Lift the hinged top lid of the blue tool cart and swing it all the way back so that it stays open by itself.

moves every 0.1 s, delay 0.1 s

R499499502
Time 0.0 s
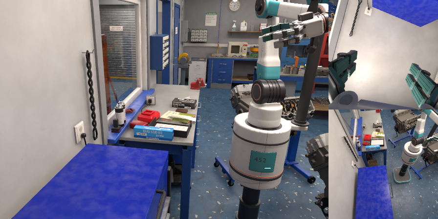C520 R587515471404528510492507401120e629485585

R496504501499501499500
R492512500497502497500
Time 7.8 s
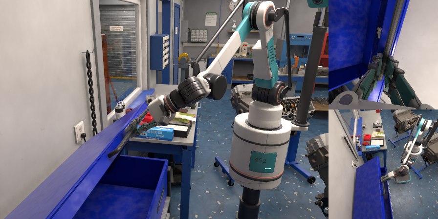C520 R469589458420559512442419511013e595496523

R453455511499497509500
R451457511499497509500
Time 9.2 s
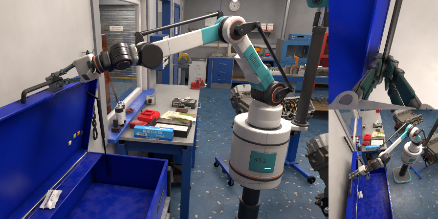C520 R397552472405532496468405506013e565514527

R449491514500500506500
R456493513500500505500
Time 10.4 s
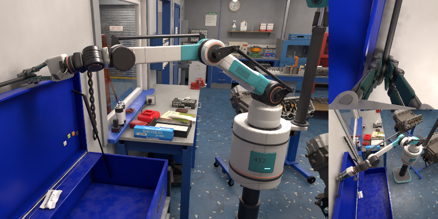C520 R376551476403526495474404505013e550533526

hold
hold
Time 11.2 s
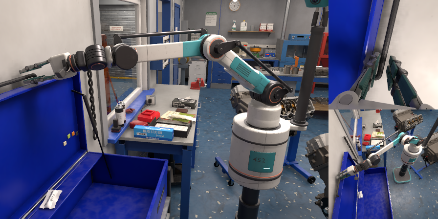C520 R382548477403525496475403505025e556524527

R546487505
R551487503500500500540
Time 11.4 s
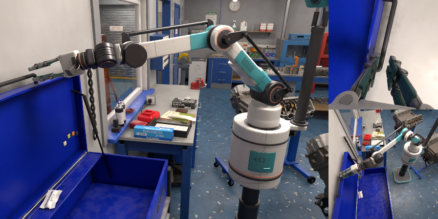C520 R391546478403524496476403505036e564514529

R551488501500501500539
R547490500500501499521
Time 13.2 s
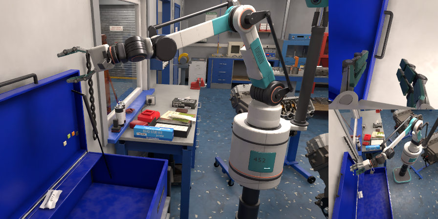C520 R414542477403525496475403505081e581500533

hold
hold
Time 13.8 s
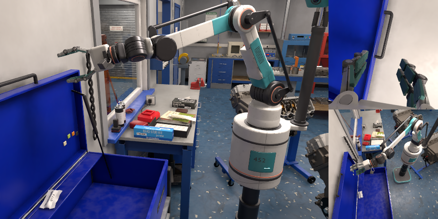C520 R414542477403525496475403505081e581500533

done
